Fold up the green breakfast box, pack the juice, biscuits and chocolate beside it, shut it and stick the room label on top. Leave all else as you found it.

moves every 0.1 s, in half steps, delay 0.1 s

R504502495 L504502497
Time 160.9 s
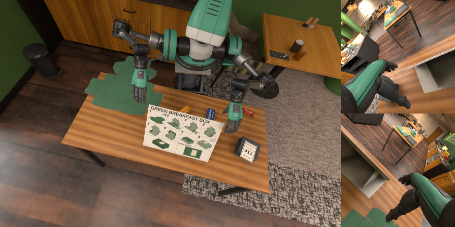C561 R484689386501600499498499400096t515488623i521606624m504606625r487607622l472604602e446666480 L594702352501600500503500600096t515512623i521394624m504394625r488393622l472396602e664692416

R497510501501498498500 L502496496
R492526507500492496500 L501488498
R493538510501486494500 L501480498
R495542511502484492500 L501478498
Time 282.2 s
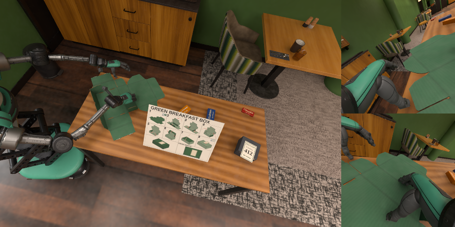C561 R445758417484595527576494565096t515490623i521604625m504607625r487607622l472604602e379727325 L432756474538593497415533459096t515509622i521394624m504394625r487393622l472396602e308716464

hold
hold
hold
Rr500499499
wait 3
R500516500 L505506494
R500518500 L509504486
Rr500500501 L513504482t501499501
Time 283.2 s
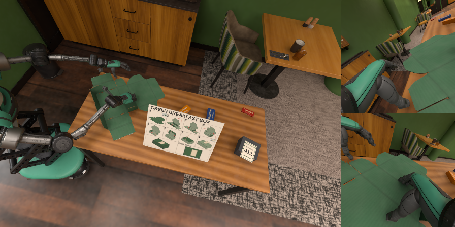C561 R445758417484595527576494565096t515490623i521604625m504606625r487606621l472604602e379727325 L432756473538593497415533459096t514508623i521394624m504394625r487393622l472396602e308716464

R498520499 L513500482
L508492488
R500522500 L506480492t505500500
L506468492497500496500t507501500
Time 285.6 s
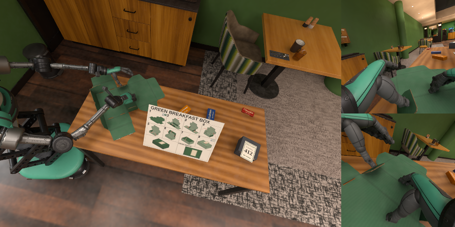C561 R445758417484595527576494565096t516490622i521604625m504606625r488607621l472604602e379727325 L443742450564574478428548450096t514508623i521394624m504394625r487393622l472396602e310725456

R498518499 L472478564517500515500e480460550
R498496499 L457488572510500511500t501502500
R495474497r499500500 L441494574506500507500
R475462492t500499501 L428502568507496508500
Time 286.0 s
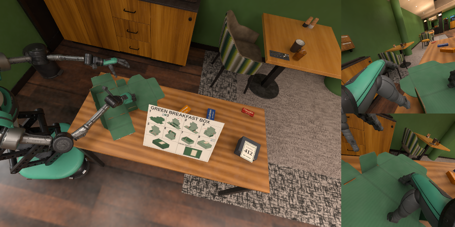C561 R445757417484595526576495565096t513492622i521604625m503607625r488606621l472604602e380727325 L434738464557581488424546454096t515512623i521394624m504394625r487393622l472396602e305718466

R449466487t502496501m501499500 L424510557512492512500
R433484479 L426522544516490518500e449492533
R429498477t502498500 L431532538517488524500
R434510480e484516450 L433538534518488526500
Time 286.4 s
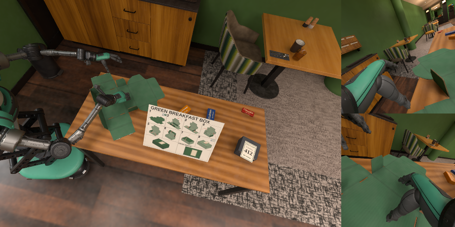C561 R434752413484595526576495565096t514488623i521604625m504607625r487607621l472604602e378729317 L418741477548587499422543454096t515512623i521394624m504394625r487393622l472396602e292718475

R444518482 L435540533519488525500
R461524488 L444542529518490522500
R478528494 L457544520514492518500
R492530498 L478542509508494511500
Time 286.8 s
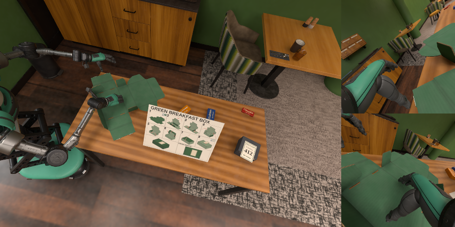C561 R423756410484595526576495565096t515488623i521604625m504607625r487607621l472604602e375733308 L404750484533593515419536453096t515512623i521394624m504394625r487393622l472396602e284717479

R498528499 L493538501
R500518500 L499524497
hold
R498518499
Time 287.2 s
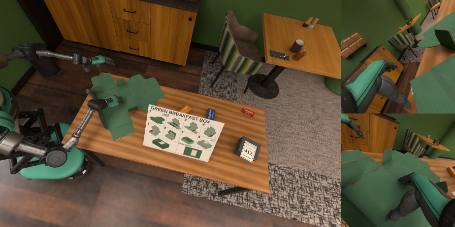C561 R423758410484595527576494565096t515488623i521604625m504606625r488607621l472604602e373734307 L402756484530594518419534452096t515512623i521394624m504394625r487393622l472396602e283720478

hold
L502502501
Rr500500501
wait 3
Rt499499499r499500500
hold
hold
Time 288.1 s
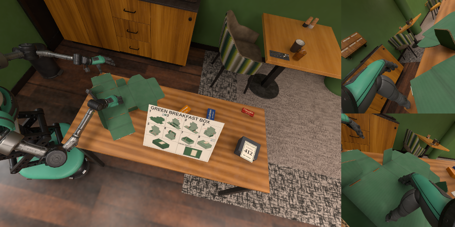C561 R423758410485595527576494565096t516488623i521604625m504606625r488607622l472604602e374734307 L402756484530594518419534452096t515512623i521394624m504394625r487393622l472396602e283720478

Rt499501500
Rt499502500
Rt499503501m499500501
Rt499505501
hold
R500518500r499499500
Rt499504501
hold
hold
Rm499499500
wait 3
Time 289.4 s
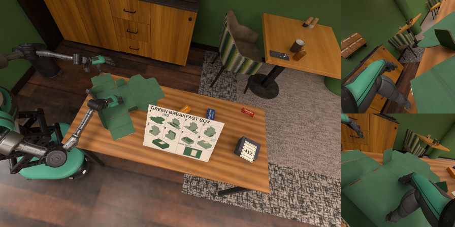C561 R423758410484595527576494565096t515488622i521604625m504607625r487607622l472604602e374734307 L402756484530594518419534452096t515512623i521394624m504394625r487393622l472396602e283720478

hold
hold
hold
Rr500499501
hold
Rm499498501
Rr500498500
hold
Rt498504501
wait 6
Rr500500501
hold
Rm499498500
hold
hold
Rr500499500
hold
hold
hold
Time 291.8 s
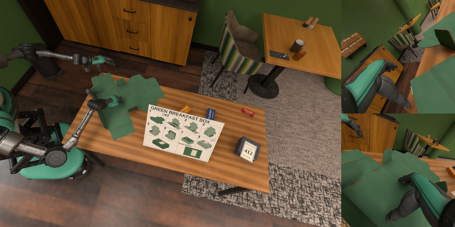C561 R423758410485595527576494565096t516489623i521604625m504606625r488607622l472604602e374734307 L402756484530594518419534452096t515512623i521394624m504394625r487393622l472396602e283720478

hold
Rt497504500
Rm500499501
hold
hold
Rr499499500
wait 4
Rt498503501
hold
hold
Rm500500501
hold
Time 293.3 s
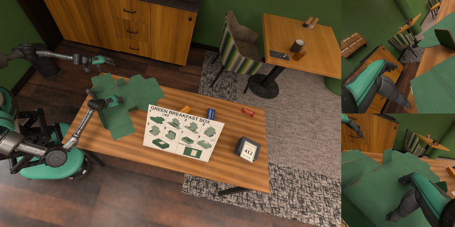C561 R423758410485595527576494565096t515489623i521604625m504606625r487606621l472604602e374734307 L402756484530594518419534452096t515512623i521394624m504394625r487393622l472396602e283720478

hold
Rt498504501
Rr500501500
Rt498503500
hold
Rm500501500
hold
hold
hold
Rr501499500
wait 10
Rm500501501
hold
hold
hold
hold
L508502493
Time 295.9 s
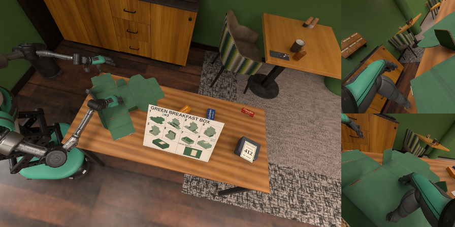C561 R423758410484595527576494565096t515489622i521604625m504606626r488607621l472604602e373734307 L402756484530594518419534452096t515512623i521394624m504394625r487393622l472396602e283720478

R499520502 L510502483
R499522502 L512504479
R499524502 L511502481
Rm500501500 L507494490496500498500
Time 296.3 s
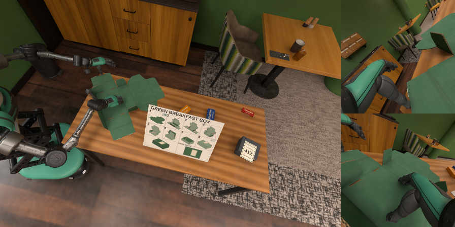C561 R423758410485595527576494565096t515489622i521604625m504606626r488607621l472604602e374734307 L404756481530594518419535452096t514512623i521394624m504394625r487393622l472396602e285720477

L504482495493500497500t502501500e497490505
L504472497487500494500t504501500e493486510
L507464494485502490500t505502500
L510458489479502488500t507502500
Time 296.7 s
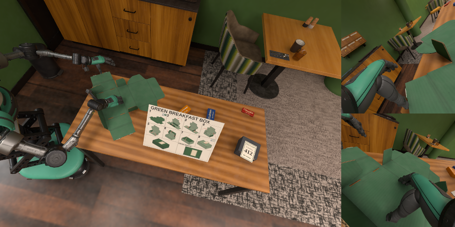C561 R423758410484595527576494565096t515489622i521604625m504606625r488607621l472604602e374734307 L404751480533594512420534450096t510511623i521394624m504394625r487393622l472396602e284719478

L513456482476502486500t509502500
L516458470474502485500t511502500
L521468461472500484500t513501501
Rt499503501 L525490457473500487500t514501501
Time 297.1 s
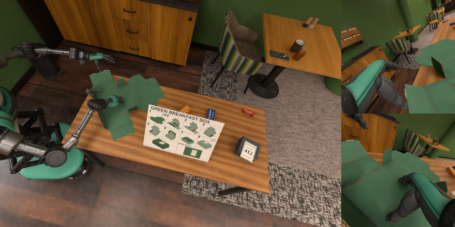C561 R423758410484595527576494565096t515489622i521604625m504606625r488607621l472604602e374734307 L406743476541591498422534447096t508512622i521394624m504394625r487393622l472396602e283718479

L523510465478500490500t501500500
Rr499500500 L516534476495502497500t496499500
Rm499502500 L509554491511500505500t495500500
Rt498503500 L507562494518500509500t497500500e511510490
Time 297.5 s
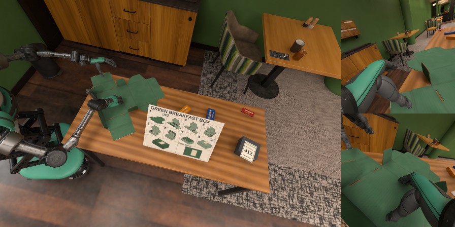C561 R423758410484595527576494565096t516489623i521604625m504606625r488607621l472604602e374734307 L410745467546588487423532444096t517512623i521394624m504394625r487393622l472396602e285721477

L505562494519502511500
L508540493514500509500
Rm499502501 L510516489
Rr499500501 L505494494493500497500
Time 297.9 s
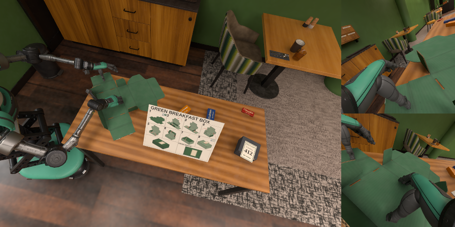C561 R423758410484595527576494565096t515489622i521604625m504606625r488607621l472604602e374734308 L411755466541591496421533448096t515513623i521394624m504394625r487393622l472396602e288724474

L501480498483504490500
L500472500477504487500
L504468497473504487500
Rr500499500 L508466488471506486500
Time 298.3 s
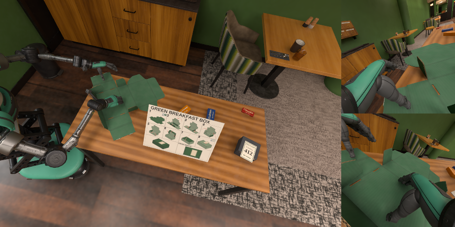C561 R423758410485595527576494565096t515490622i521604625m504606626r487607622l472604602e374734307 L411750464547587484423532445096t515513623i521394624m504394625r487393622l472396602e286724475

L511468481473506487500
L514474471480504491500
Rm500502500r501499500 L518478462489506495500
L521482461496506498500
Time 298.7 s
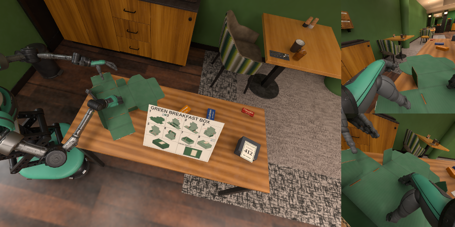C561 R423758410485595527576494565096t515489622i521604625m504606626r487607622l472604602e374734307 L413743458553578468423529443096t515513623i521394624m504394625r487393622l472396602e285724475

L520484463498504499500
L513492477e514492498
Le505492503
hold
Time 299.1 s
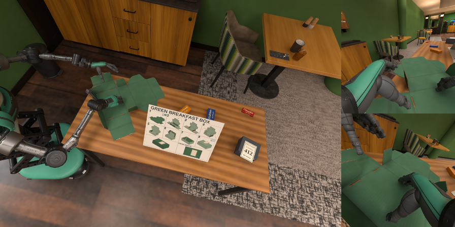C561 R423758410484595527576494565096t515489622i521604625m504606625r488607622l472604602e374734307 L416740452553578466422529445096t515513623i521394624m504394625r487393622l472396602e289724474

hold
hold
hold
Rr500500499 L504504502
hold
Rm499501500r499500500 L504504502
hold
Rr500500501
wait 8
Rm499500500
hold
hold
hold
Rr499499500
hold
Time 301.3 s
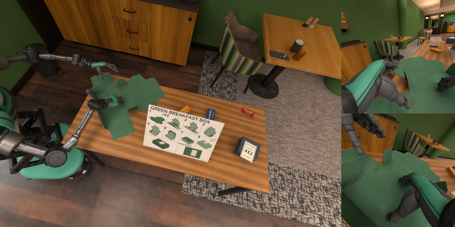C561 R423758410484595527576494565096t515489622i521604625m504607625r487607621l472604602e374734308 L416740452553578466422529444096t515513623i521394624m504394625r487393622l472396602e289723474

hold
Rm499500501
hold
hold
hold
Rr500499501
hold
hold
Rr500498500
Rm500499500
hold
hold
hold
Rr500499501
Rm499499501
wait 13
Rr499499500
hold
hold
hold
hold
hold
hold
hold
hold
hold
hold
hold
Rr500499500
Rr500499500 L503502504501500503500
Rm500499500r500500501 L492502512510498507500
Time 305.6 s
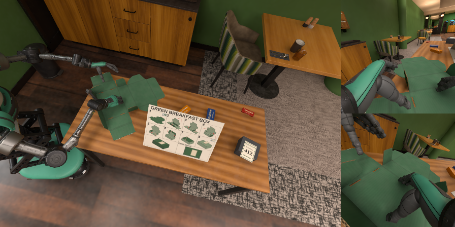C561 R423758410484595527576494565096t515489622i521604625m504606625r487607621l472604602e374734307 L416740452553578466422529445096t515513623i521394624m504394625r487393622l472396602e289723474

L480500524523496513500
L474498527528494516500
Rt498503500 L473500529528492516500
Rr500499500 L475500530528494516500
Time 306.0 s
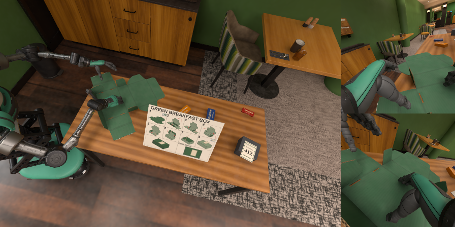C561 R423758410485595527576494565096t515489622i521604625m504606625r488607622l472604602e374734307 L412740456547585478421530446096t515513623i521394624m504394625r487393622l472396602e288721476

Rm500499501 L475500528528494516500
L474504532530494516500
Rr499499500 L472506535530494516500
Rt497503501 L468514544526494515500
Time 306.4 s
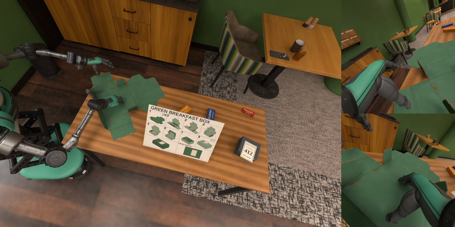C561 R423758410485595527576494565096t515489622i521604625m504606625r488607622l472604602e374734307 L405740463538592500420533449096t515513623i521394624m504394625r487393622l472396602e287718478

L464526552523494513500
L466536557514496509500e464494514
L472546558e460496514
L482550542502500501500
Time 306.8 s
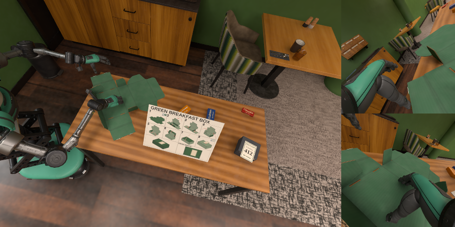C561 R423758410485595527576494565096t515489622i521604625m504606625r488606622l472604602e374734307 L397744475530594517419534452096t515513623i521394624m504394625r487393622l472396602e281716481

L492548521
L499544506
L504540500
L505526498
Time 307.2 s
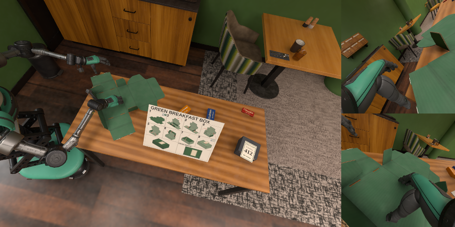C561 R423758410485595527576494565096t515489622i521604625m504606625r487607622l472604602e374734307 L394754480530594518419534452096t515513623i521394624m504394625r487393622l472396602e276718481

hold
Rr499500500 L502502501
hold
Rm499500500r500501500
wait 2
Rm500500501r500499500
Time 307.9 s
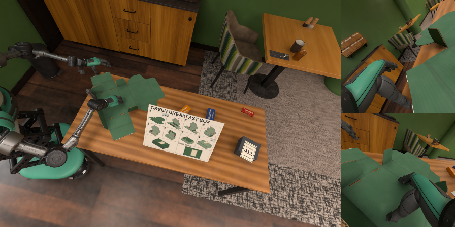C561 R423758410484595527576494565096t515489622i521604625m504606625r487607621l472604602e374734308 L394757480530594518419535452096t515513623i521394624m504394625r487393622l472396602e277719480

hold
hold
hold
hold
hold
hold
hold
hold
hold
hold
Rm500501500
hold
hold
Rm500501501
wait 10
Rm500501500
hold
hold
L504502500
L509502495
L514502489
L518502486
L518500486
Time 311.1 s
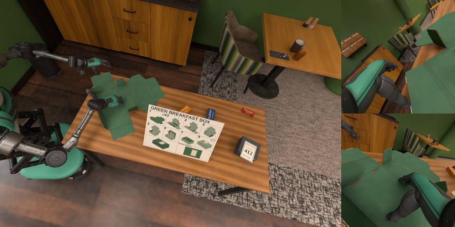C561 R423758410484595527576494565096t515489622i521604625m504606625r487607621l472604602e374734308 L396757479530594518419534452096t515513623i521394624m504394625r487393622l472396602e278720480

L511492490496500498500
L507484494491500496500
Rr500500501 L506474496487500494500t506499501
L507470494485502490500t507498501
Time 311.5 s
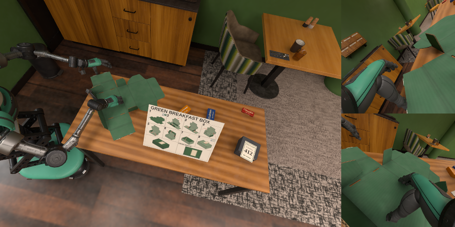C561 R423758410484595527576494565096t515489622i521604625m504606625r487607621l472604602e374734308 L397755477531594515420534451096t510513622i521394624m504394625r487393622l472396602e279720479

L509464491483502490500t508498501
L509464486481500489500t509498501e492488507
L514460480477500487500t508498501
L516466476479502488500t508498501
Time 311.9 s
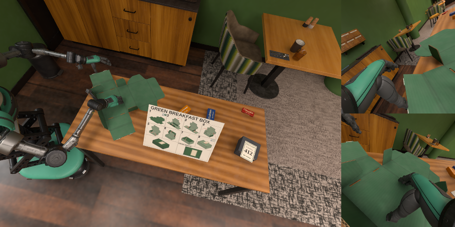C561 R423758410485595527576494565096t515489622i521604625m504607625r488607622l472604602e374734308 L398747475537593504421534448096t513513622i521394624m504394625r487393622l472396602e278718481

Rr500499500 L512480484486500493500t508498501
hold
L504502497498500499500
Rr500499500 L504504497
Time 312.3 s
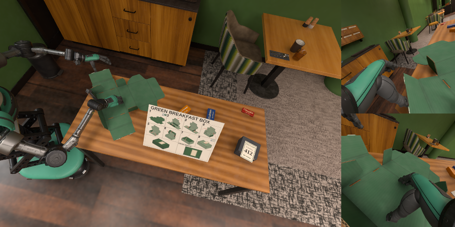C561 R423758410484595527576494565096t515489622i521604625m504607625r488607622l472604602e374734308 L400742472542590494423532445096t517511623i521394624m504394625r487393622l472396602e278717481

Rm499500501 Lt503500500
Lt502500500
hold
Lt502501500
Lt501501499
hold
